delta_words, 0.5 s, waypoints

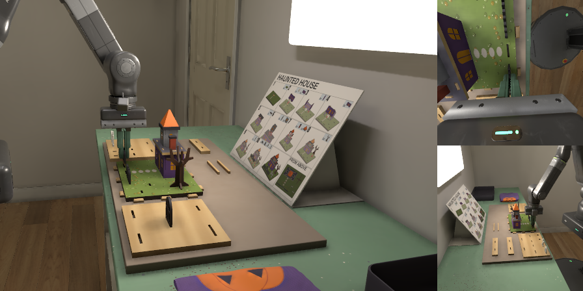R -235 306 1018, 0 100 0, -95 0 -31, 3. Base. Camera 366, 1 26 97, 100 -4 0

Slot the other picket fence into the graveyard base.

R down 12 tipaway 0 close 3
